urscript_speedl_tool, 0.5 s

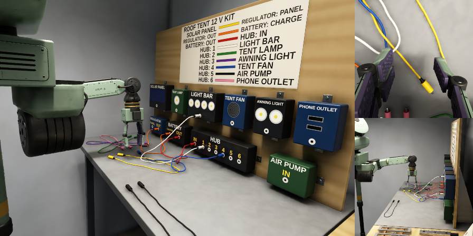R -179 268 914, 7 99 -9, -78 0 -63, 54. Base. Camera 350, 1 16 99, 100 -5 0

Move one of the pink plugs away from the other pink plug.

speedl(in_tool([0.000, 0.000, 0.000, 0.00, 0.00, 0.00]), a=5)
rq_move(141)
set_base([0.002, 0.067, 0.000])
